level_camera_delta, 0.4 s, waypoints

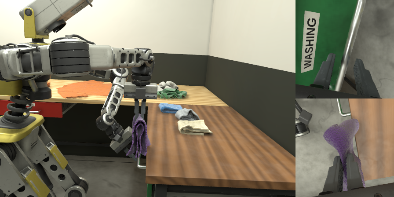R -17 255 804, 0 100 0, 100 0 1, 8. L -19 477 964, 71 71 0, -71 71 0, 33. Base. Camera 1184, 1 22 97, 100 -5 0

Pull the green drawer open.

R500500500500500500497 L507507500500500501500 B501500500
